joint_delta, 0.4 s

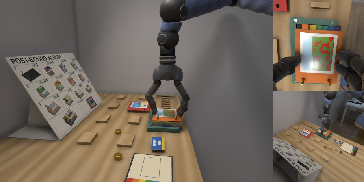R joints 123 52 -123 131 -73 12 -35, 571 -295 56, -2 -1 -100, -94 -34 2, 75, tips 0 -49 176, 15 49 178, -15 49 178. Torso joints 594. Base. Camera 347 365 295, 46 -85 -23, -88 -48 -1

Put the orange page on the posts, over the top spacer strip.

R500500500500500500500509t500494500i500504500m500504500 B500500500
